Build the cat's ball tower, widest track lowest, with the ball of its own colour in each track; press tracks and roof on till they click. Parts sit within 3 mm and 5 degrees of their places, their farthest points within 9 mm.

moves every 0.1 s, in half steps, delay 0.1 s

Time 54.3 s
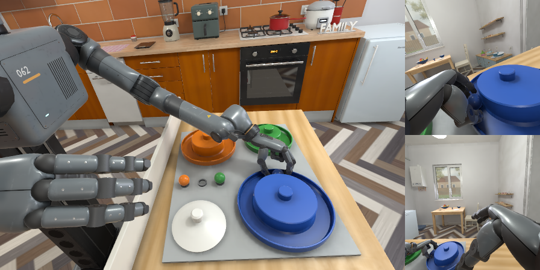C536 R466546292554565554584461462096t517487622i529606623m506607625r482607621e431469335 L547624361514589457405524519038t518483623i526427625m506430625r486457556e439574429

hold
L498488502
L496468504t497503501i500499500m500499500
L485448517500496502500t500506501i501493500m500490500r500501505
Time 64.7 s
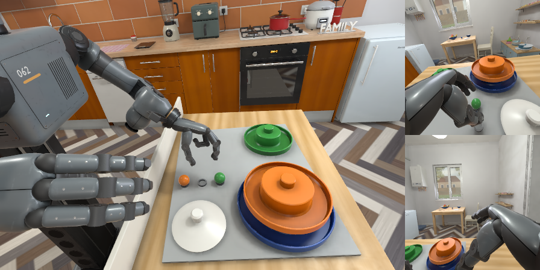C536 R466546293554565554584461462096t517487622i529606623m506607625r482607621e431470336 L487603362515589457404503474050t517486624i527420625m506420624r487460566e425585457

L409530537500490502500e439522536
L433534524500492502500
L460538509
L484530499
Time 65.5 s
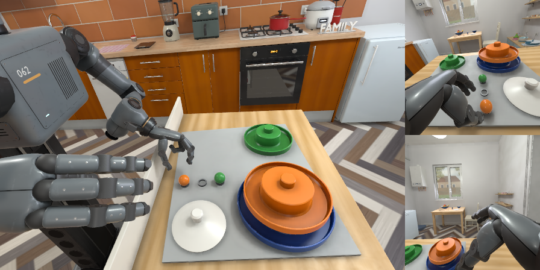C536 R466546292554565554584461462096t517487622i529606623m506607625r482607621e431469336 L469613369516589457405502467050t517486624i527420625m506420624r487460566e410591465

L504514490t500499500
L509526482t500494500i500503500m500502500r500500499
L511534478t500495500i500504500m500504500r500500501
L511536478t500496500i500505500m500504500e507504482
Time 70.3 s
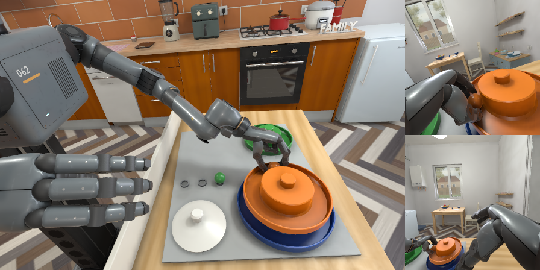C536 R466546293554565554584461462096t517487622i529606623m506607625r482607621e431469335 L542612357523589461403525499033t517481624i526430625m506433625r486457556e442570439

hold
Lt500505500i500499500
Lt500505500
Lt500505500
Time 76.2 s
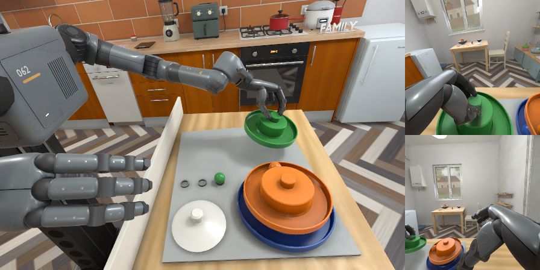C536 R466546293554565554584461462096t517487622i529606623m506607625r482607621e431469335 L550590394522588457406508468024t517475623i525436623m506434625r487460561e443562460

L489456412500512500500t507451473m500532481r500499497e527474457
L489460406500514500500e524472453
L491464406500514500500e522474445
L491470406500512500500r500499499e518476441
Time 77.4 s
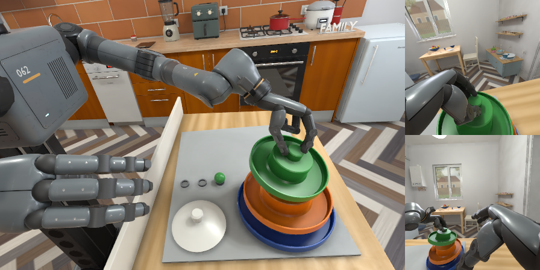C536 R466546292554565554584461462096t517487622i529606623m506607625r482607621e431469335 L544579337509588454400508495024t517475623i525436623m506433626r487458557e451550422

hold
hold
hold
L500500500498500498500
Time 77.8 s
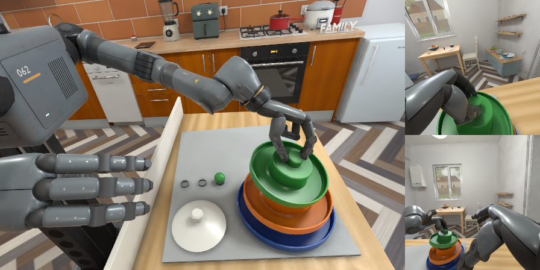C536 R466546293554565554584461462096t517487622i529606623m506607625r482607621e431469335 L544582336509588453400508495024t517475623i525436623m506433626r487458557e450551421

L496504504492500492500m500532479r500499499
L494506508484500487500
L492508508481500485500
L494508506484500487500
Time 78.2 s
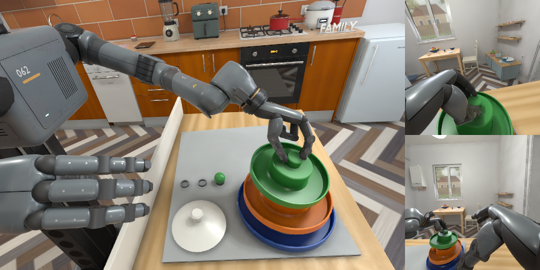C536 R466546292554565554584461462096t517487622i529606623m506607625r482607621e431469335 L544583336514584448401513494024t517475623i525436623m506433625r486457556e449555425

L496514500
L500520498
L500528498i498521492
L500534502
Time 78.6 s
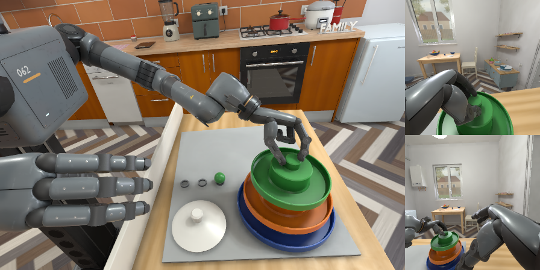C536 R466546293554565554584461462096t517487622i529606623m506607625r482607621e431469335 L543585337519579442402518493024t517475623i525436623m506433625r486457556e447561428

L498534502
L498540502
L502546500
L504552500t507450472i498522491m500529484
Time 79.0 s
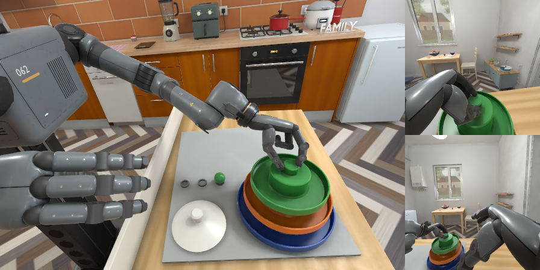C536 R465546293554565554584461463096t517487622i529606623m506607625r482607621e431469335 L543589337520578441402520493024t517475623i525436623m506433625r486457556e446563427

L504552498
hold
hold
R510504494 L504536498t505460482i499518494m500524489
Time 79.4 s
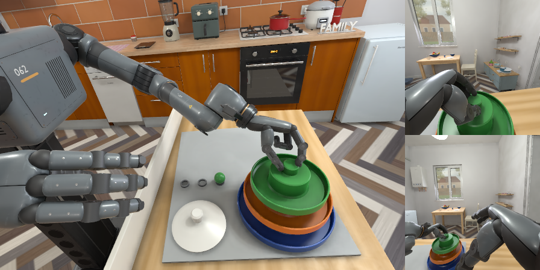C536 R465546293554565554584461463096t517487622i529606623m506607625r482607621e431469335 L542589337521577440403522493024t517474623i525435623m506432626r486457556e445564427

R510504494 L502522498t501486496i499506498m500509497
L502512500t500501500i500499500m500501500
L500506500t500501500m500499500
R504500500 L500502500t500501500i500498501m500499500
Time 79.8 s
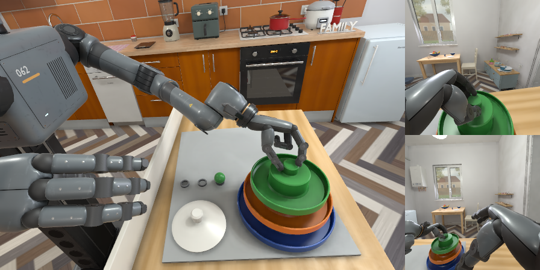C536 R466546292554565554584461462096t517487622i529606623m506607625r482607621e431470335 L542589337520578441402520493026t517475623i525435623m506431626r486457556e446564428

L500498500t500501500i500497501m500499500
L498480500t500506500i501492501m500495499r500501502
L496462502t500510500i502483501m500490498r500501505
L482460513m500490498r500501505
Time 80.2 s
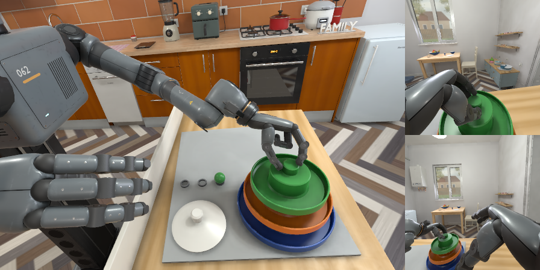C536 R466546292554565554584461462096t517487622i529606623m506607625r482607621e431469335 L542588337519579442402518493032t517478623i526431624m506428626r486457557e446563428

L469474527502500504500t500505501i501493501m500494499r500501505
L453502542504500506500i500500501m500499500r500501505e492518558
L440528552506500508500r500501504
L432542558506502508500m500501500r500501503
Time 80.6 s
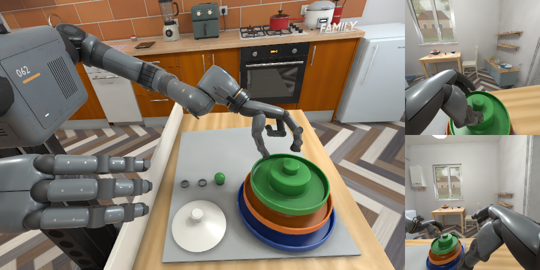C536 R466546292554565554584461462096t517487622i529606623m506607625r482607621e431469335 L536583342517580443402516493052t517487624i527418625m506419625r487459563e446565437

L428546560506502510500
L426548559508502510500
L426548558508502510500r500500501e460528567
L428552558508502510500e456524567
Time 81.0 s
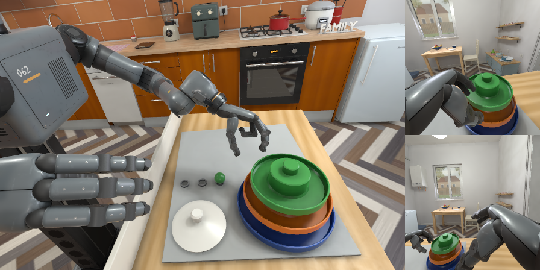C536 R466546292554565554584461463096t517487622i529606623m506607625r482607621e431469335 L520592356512584447401511495051t517487624i527420625m506420625r487460566e438573452

L432556556506502510500e454520560
L440562548506500510500e454520550
L449566538506500508500e459518535
L469558517504502506500
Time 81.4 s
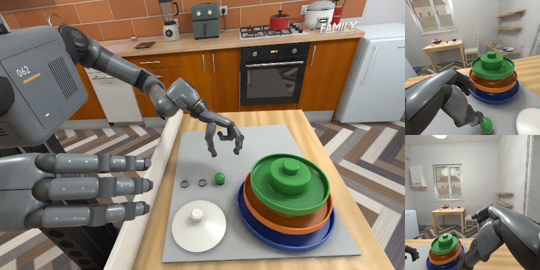C536 R466546293554565554584461463096t517487622i529606623m506607625r482607621e431469335 L505604368506587451400504495051t517487624i527420625m506420625r487460567e428578465

L486544500
L496524494
hold
L498500500
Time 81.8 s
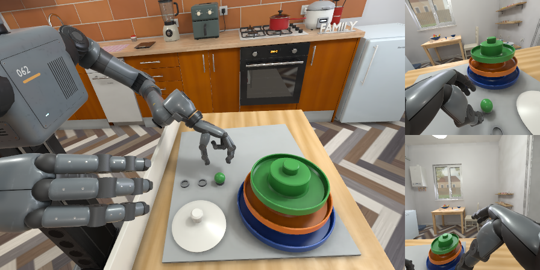C536 R466546292554565554584461462096t517487622i529606623m506607625r482607621e431469335 L500614370503588453400502496051t517487624i527420625m506420625r487460567e424581467

hold
L500502498t500497500i500503500m500503500
L504512488i500502500m500502500
L505524478t500492499i500504499m500504499r500500498
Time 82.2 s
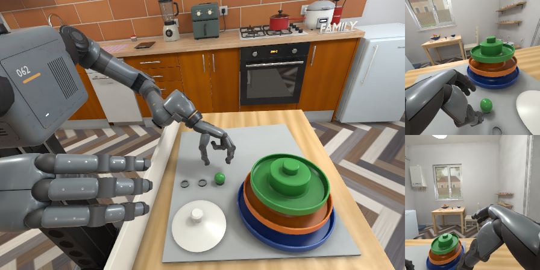C536 R466546292554565554584461462096t517487622i529606623m506607625r482607621e431469335 L500614370503588453400502496050t517486624i527420625m506420625r487460567e424581467

L505530474t500497500i500503500m500503500r500500499
L505534474t500497500i500503500m500502500
L503530480r500500501
L502524486t500496500i499506500m500505500
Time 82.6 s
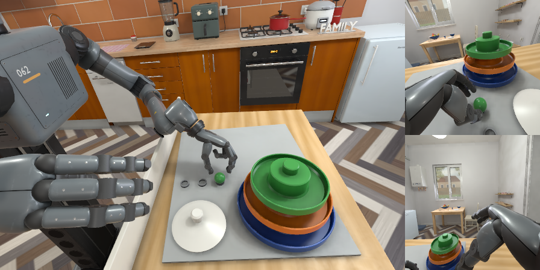C536 R466546292554565554584461462096t517487622i529606623m506607625r482607621e431469335 L501620364503588453400501496041t517481624i526424625m506424624r487460566e424583461

L500516490t500496500
L500512494t500501500i499506500m500505500
Lt500502500i499506500m500505500
Li500501500m500505500
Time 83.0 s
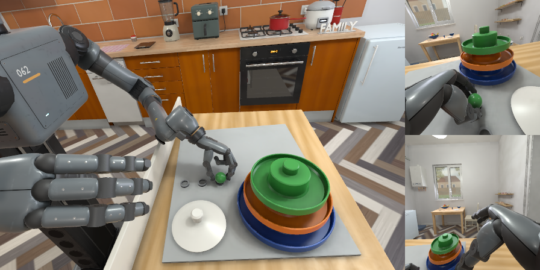C536 R466546292554565554584461462096t517487622i529606623m506607625r482607621e431469335 L502624362503588453400502496033t517479624i526430625m506429624r487460567e424585459

L500500500m500505500
Lm500505500
Lm500505500
Lt500496500i500503500m500501500
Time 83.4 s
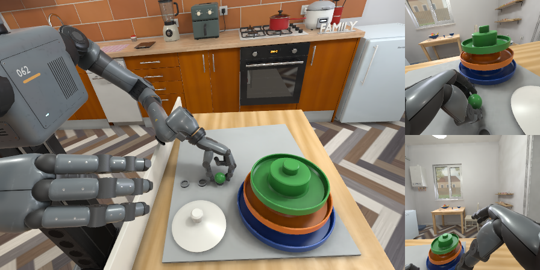C536 R466546292554565554584461462096t517487622i529606623m506607625r482607621e431469335 L502625362503588453400502496033t517481624i526431625m506434625r487460567e424585459

Lt500491499i500505499m500501499r500500498
Lt501490499m500501499r500500497
L500496500t501491498m500503498
L500480500t501490498i500505499m500505498r500500497e510492506
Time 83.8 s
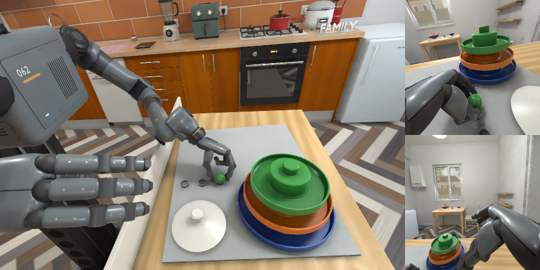C536 R466546292554565554584461462096t517487622i529606623m506607625r482607621e431469335 L502625362503588453400502496030t516480624i525432625m506434625r487460565e424585459

L504458500t501489498i499506498r500500497e516486507
L516434497502496496500e524482497
L530416493506492492500r500500497e532478485
L546412486506490488500e541472473
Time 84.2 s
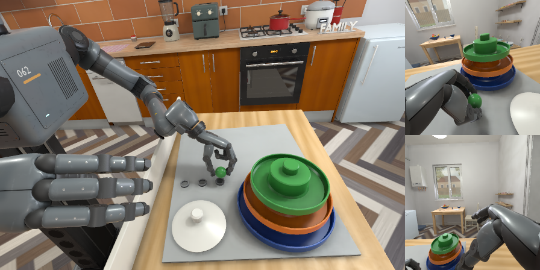C536 R466546292554565554584461462096t517487622i529606623m506607625r482607621e431470336 L503616362505588453400503495029t517479624i525432624m506435624r487460561e427582459

L558420484506490488500
L567422484508490488500r500499498
L571428484508488488500
L575436481506488488500t501488498m500505498r500499498
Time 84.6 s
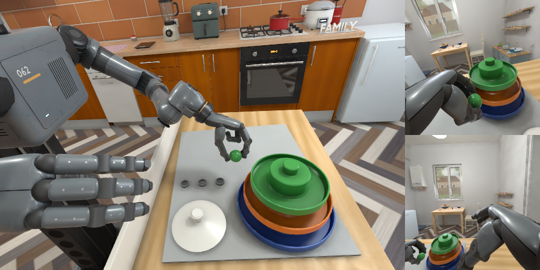C536 R466546292554565554584461462096t517487622i529606623m506607625r482607621e431470336 L516598359516590459401512488029t517479624i525432624m506435624r487459559e436576452

L577446481506490488500r500499498e540454451
L571474484506490490500t501487498i499507499m500506498r500499499e530460453
L560506486506492492500t501485497m500507498
L538528491504496494500i499508498r500499500
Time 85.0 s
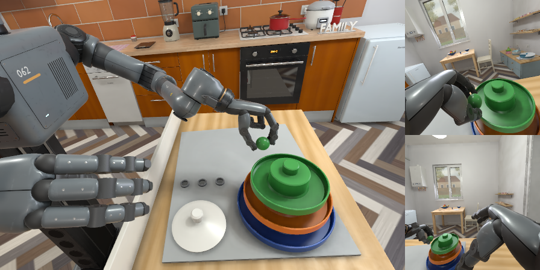C536 R466546292554565554584461462096t517487622i529606623m506607625r482607621e431469336 L533587355527590465404521481029t517479624i525432624m506435624r487458557e445566440

L518536497500498496500t501485497
L504524502t501487497i499507498m500506497
Lt501489498i500505499m500505498
L498500498
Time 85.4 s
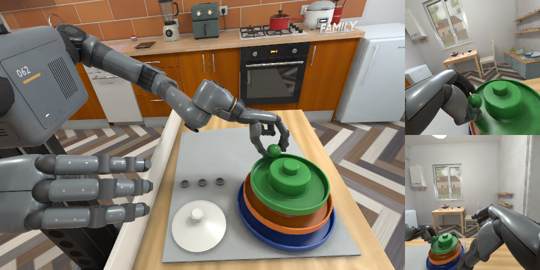C536 R466546292554565554584461462096t517487622i529606623m506607625r482607621e431469335 L538593354530589467405524479028t516479624i525433625m506435624r486457557e445566436

hold
L500502498
L502510498
L502518494
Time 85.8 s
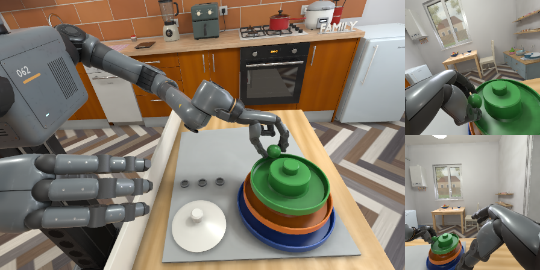C536 R466546292554565554584461462096t517487622i529606623m506607625r482607621e431469335 L538593353530589466405524479029t516479624i525432625m506435624r486457557e445566436

L502524494
L502526494t501492499i500504499m500503499
L500524496t500497500i500501500m500501500
L498516498t500501500i500499500m500499500
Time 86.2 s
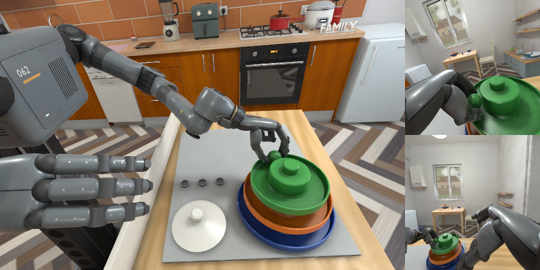C536 R466546292554565554584461462096t517487622i529606623m506607625r482607621e431469335 L539598352530589466405524479029t516479624i525432625m506435624r486457557e444568434

L500510502t500501500i500499500m500499500
L500504502t500502500i500498500m500498500
Lt500502500i500498500m500498500
Lt500503500i500497500m500497500
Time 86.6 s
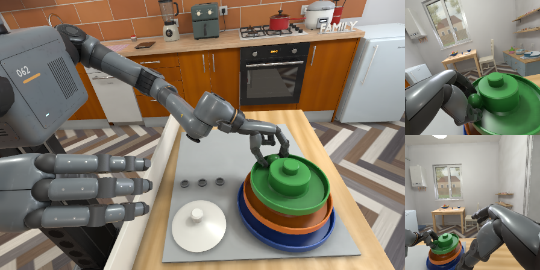C536 R466546292554565554584461462096t517487622i529606623m506607625r482607621e431469335 L539600352530589466405524479032t517480624i526430625m506433625r486457557e443568433

Lt499504500i500498500
Lm500499500
Lt499505500
hold
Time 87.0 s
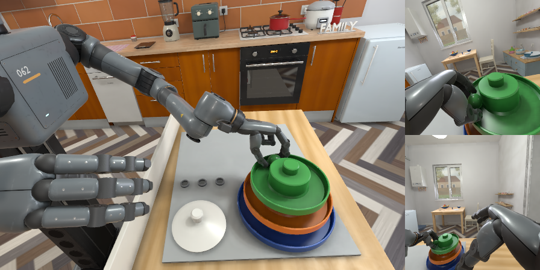C536 R466546292554565554584461462096t517487622i529606623m506607625r482607621e431469335 L539600352530589466405524479035t517481624i526428625m506431625r486457557e443568433

Lt499505500
L498490498t498505500
L496472498t498506500
L486452496500504500500t499507500i501493500m500491500r500501504e510486514
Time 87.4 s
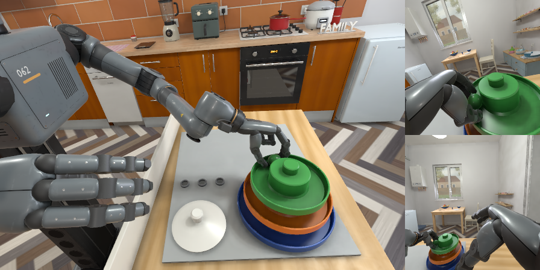C536 R466546292554565554584461462096t517487622i529606623m506607625r482607621e431470335 L539599352530589466405524479038t516484623i526428625m506431625r486457557e443568433

L472444493500508502500t501503500i501492500m500489500r500502506e509486524
L449458486498514504500t501500500m500491500r500502507e501500528
L425482478496518504500t501498500r500501506e489518530
L411502475496520504500r500501504e481526531
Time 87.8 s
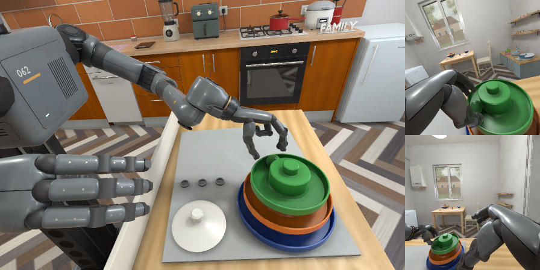C536 R466546292554565554584461462096t517487622i529606623m506607625r482607621e431470335 L532589350527589464404522484052t516489623i526421625m506421625r487459562e445567438

L407514473496520506500e479528527
L407522473496520506500
L409526473498522506500r500500501
L411530475498522506500
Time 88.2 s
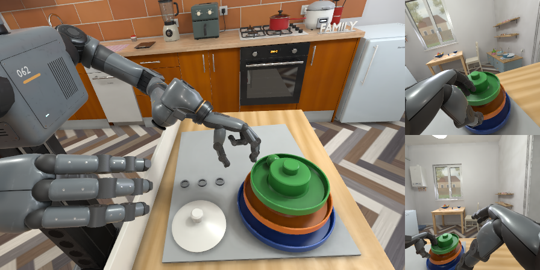C536 R466546292554565554584461462096t517487622i529606623m506607625r482607621e431470335 L512592344518589458402519498051t516487623i527420625m506420625r487460566e440573444

L411536473496522508500e477524519
L421540475496520508500e478520515
L429546474496520506500e478520509
L451546476498514504500e482518503
